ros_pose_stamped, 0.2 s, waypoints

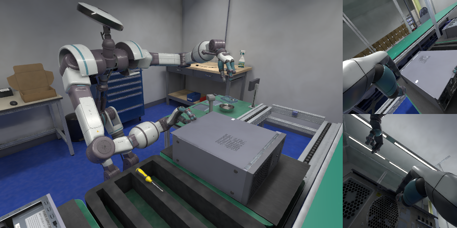R 630 107 1023, 99 -15 -3, 3 -1 100, 0, tips 21 48 152, 29 67 155, 6 68 154. L 717 343 1220, 27 -21 -94, -77 54 -34, 24, tips 21 -27 153, 22 -89 155, 9 -54 93. Base. Camera 1106 -746 1496, -54 74 -41, 81 59 -1
right_pose: {position: {x: 0.6301, y: 0.1067, z: 1.0232}, orientation: {x: 0.545, y: 0.469, z: 0.455, w: 0.525}}
right_gripper: {position: 0.0000}
right_thumb: {thumb_x: 0.0210, thumb_y: 0.0483, thumb_z: 0.1523}
right_index: {index_x: 0.0289, index_y: 0.0669, index_z: 0.1546}
right_middle: {middle_x: 0.0056, middle_y: 0.0680, middle_z: 0.1541}
left_pose: {position: {x: 0.7174, y: 0.3425, z: 1.2203}, orientation: {x: -0.452, y: 0.875, z: -0.156, w: 0.075}}
left_gripper: {position: 0.0238}
left_thumb: {thumb_x: 0.0213, thumb_y: -0.0274, thumb_z: 0.1533}
left_index: {index_x: 0.0220, index_y: -0.0888, index_z: 0.1547}
left_middle: {middle_x: 0.0087, middle_y: -0.0544, middle_z: 0.0928}
base: {forward: 0.0000, left: 0.0000, turn_left: 0.000}

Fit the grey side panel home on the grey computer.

right_pose: {position: {x: 0.6298, y: 0.1077, z: 1.0202}, orientation: {x: 0.545, y: 0.469, z: 0.455, w: 0.525}}
right_thumb: {thumb_x: 0.0232, thumb_y: 0.0662, thumb_z: 0.1455}
right_index: {index_x: 0.0290, index_y: 0.0531, index_z: 0.1491}
right_middle: {middle_x: 0.0059, middle_y: 0.0642, middle_z: 0.1526}
left_pose: {position: {x: 0.7171, y: 0.3426, z: 1.2203}, orientation: {x: -0.452, y: 0.875, z: -0.156, w: 0.075}}
left_gripper: {position: 0.0237}
left_thumb: {thumb_x: 0.0215, thumb_y: -0.0276, thumb_z: 0.1534}
left_index: {index_x: 0.0218, index_y: -0.0887, index_z: 0.1547}
left_middle: {middle_x: 0.0086, middle_y: -0.0540, middle_z: 0.0927}
base: {forward: 0.0000, left: 0.0001, turn_left: 0.000}
